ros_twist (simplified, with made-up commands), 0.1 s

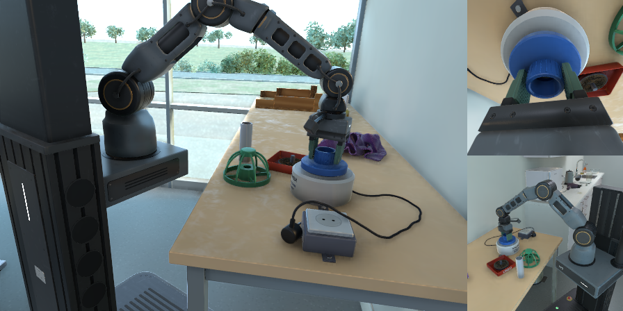R 313 -463 109, 0 0 -100, -10 99 0, 54. Base. Camera -480 -734 382, 77 55 -33, 59 -81 4

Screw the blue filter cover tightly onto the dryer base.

twist: {linear: {x: 0.000, y: 0.000, z: 0.000}, angular: {x: 0.00, y: -0.02, z: -2.04}}
gripper: {position: 0.044}
cmd_vel: {linear: {x: 0.000, y: 0.000}, angular: {z: 0.00}}
